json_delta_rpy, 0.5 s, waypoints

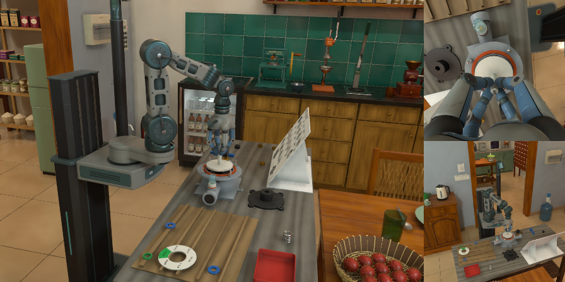R 412 135 170, 0 0 -100, -58 81 0, 9, tips 0 -15 156, 15 0 157, 0 13 157, -13 0 157. Base. Camera 815 -1187 705, -30 89 -34, 94 33 3

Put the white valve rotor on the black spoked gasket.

{"arm": {"position": {"x": -0.5, "y": 1.3, "z": -10.3}, "grip": 0.00, "thumb": {"thumb_x": 0.0, "thumb_y": 16.8, "thumb_z": -9.8}, "index": {"index_x": -28.8, "index_y": 0.0, "index_z": -18.9}, "middle": {"middle_x": 1.0, "middle_y": -29.0, "middle_z": -20.0}, "ring": {"ring_x": 27.8, "ring_y": 0.0, "ring_z": -18.9}}}
